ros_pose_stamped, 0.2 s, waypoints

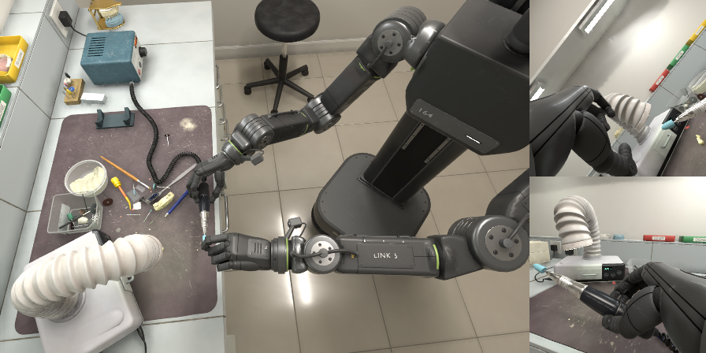R 594 -361 74, 69 30 -66, 64 -69 34, 22, tips 13 23 104, 18 57 105, 3 58 105, -11 56 102, -23 57 92. L 682 -229 163, 57 -53 -63, -28 60 -75, 25, tips 13 -13 91, 13 -66 91, 5 -36 63, -9 -34 55, -18 -33 50. Camera 720 -81 753, -35 -27 -90, -63 78 1
right_pose: {position: {x: 0.5942, y: -0.3610, z: 0.0742}, orientation: {x: 0.823, y: 0.392, z: 0.411, w: 0.011}}
right_gripper: {position: 0.0223}
right_thumb: {thumb_x: 0.0129, thumb_y: 0.0226, thumb_z: 0.1041}
right_index: {index_x: 0.0182, index_y: 0.0573, index_z: 0.1054}
right_middle: {middle_x: 0.0035, middle_y: 0.0576, middle_z: 0.1050}
right_ring: {ring_x: -0.0106, ring_y: 0.0562, ring_z: 0.1022}
right_little: {little_x: -0.0232, little_y: 0.0571, little_z: 0.0916}
left_pose: {position: {x: 0.6822, y: -0.2289, z: 0.1629}, orientation: {x: -0.255, y: 0.866, z: -0.370, w: 0.218}}
left_gripper: {position: 0.0249}
left_thumb: {thumb_x: 0.0131, thumb_y: -0.0134, thumb_z: 0.0906}
left_index: {index_x: 0.0132, index_y: -0.0656, index_z: 0.0911}
left_middle: {middle_x: 0.0053, middle_y: -0.0361, middle_z: 0.0625}
left_ring: {ring_x: -0.0085, ring_y: -0.0336, ring_z: 0.0554}
left_little: {little_x: -0.0180, little_y: -0.0329, little_z: 0.0498}

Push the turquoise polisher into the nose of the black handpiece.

right_pose: {position: {x: 0.5950, y: -0.3708, z: 0.0550}, orientation: {x: 0.828, y: 0.362, z: 0.420, w: 0.079}}
right_gripper: {position: 0.0074}
right_thumb: {thumb_x: 0.0134, thumb_y: 0.0463, thumb_z: 0.0952}
right_index: {index_x: 0.0176, index_y: 0.0449, index_z: 0.1019}
right_middle: {middle_x: 0.0037, middle_y: 0.0536, middle_z: 0.1038}
right_ring: {ring_x: -0.0102, ring_y: 0.0522, ring_z: 0.1011}
right_little: {little_x: -0.0236, little_y: 0.0550, little_z: 0.0920}
left_pose: {position: {x: 0.6780, y: -0.2150, z: 0.1759}, orientation: {x: -0.256, y: 0.866, z: -0.372, w: 0.216}}
left_gripper: {position: 0.0254}
left_thumb: {thumb_x: 0.0129, thumb_y: -0.0130, thumb_z: 0.0906}
left_index: {index_x: 0.0129, index_y: -0.0659, index_z: 0.0910}
left_middle: {middle_x: 0.0053, middle_y: -0.0361, middle_z: 0.0622}
left_ring: {ring_x: -0.0086, ring_y: -0.0337, ring_z: 0.0548}
left_little: {little_x: -0.0175, little_y: -0.0329, little_z: 0.0491}
